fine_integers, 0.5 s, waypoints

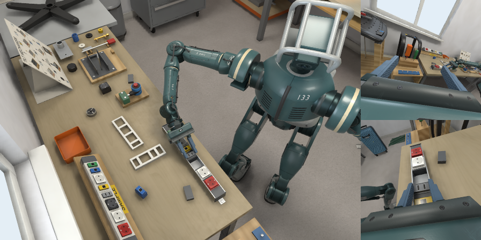R 422 -249 812, 35 77 -54, 91 -42 0, 38. L 352 438 1037, 71 -70 -7, -69 -71 15, 110. Base. Camera 993 108 1893, -51 -36 -78, -56 83 -2
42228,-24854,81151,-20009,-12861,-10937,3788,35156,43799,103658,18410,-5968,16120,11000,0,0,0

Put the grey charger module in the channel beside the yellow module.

42239,-24857,80955,-20053,-12835,-10837,5286,35148,43804,103662,18405,-5965,16121,11000,-11,-7,1
